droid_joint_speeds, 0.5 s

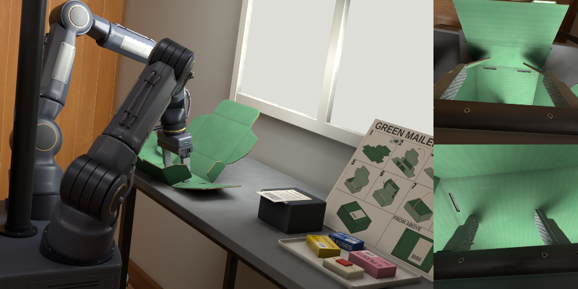R joints -42 53 8 77 -33 61 59, 452 153 16, 21 2 -98, -9 100 0, 80. L joints 1 18 -6 87 -19 78 -88, 447 323 89, -7 0 -100, 100 6 -7, 109. Torso joints 349. Base. Camera -486 -1507 524, 53 82 -21, 85 -51 13

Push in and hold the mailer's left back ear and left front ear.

[0.00, 0.00, 0.00, 0.00, 0.00, 0.00, 0.00, 0.27, -0.01, -0.14, 0.00, 0.22, -0.03, -0.27, 0.08, 0.08, 0.000, 0.000, 0.000, 0.000]
